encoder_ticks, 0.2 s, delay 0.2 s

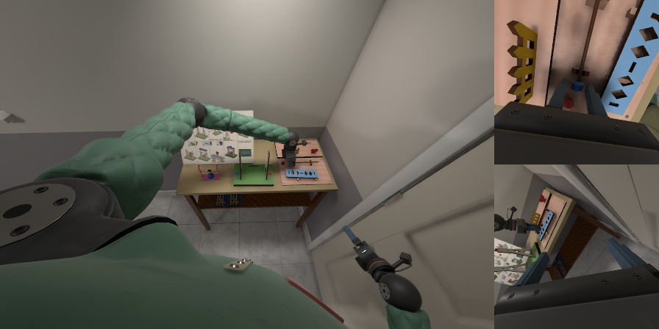R joints -37 28 3 137 28 -41 40, 456 -299 115, 77 29 -57, -12 -81 -58, 110. L joints 70 27 -103 82 75 -56 -5, 815 40 23, 7 -16 -98, -91 -42 0, 34. Torso joints 871. Base. Head 23 52. Camera 129 28 817, 56 25 -79, 39 -92 0
1622,2363,2087,3605,2363,1583,2505,110,2849,2351,879,2979,2905,1407,1987,34,871,0,0,2048,2313,2637

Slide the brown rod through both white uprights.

1622,2363,2087,3605,2363,1583,2505,110,2849,2351,879,2979,2905,1406,1987,0,871,0,0,2048,2311,2636
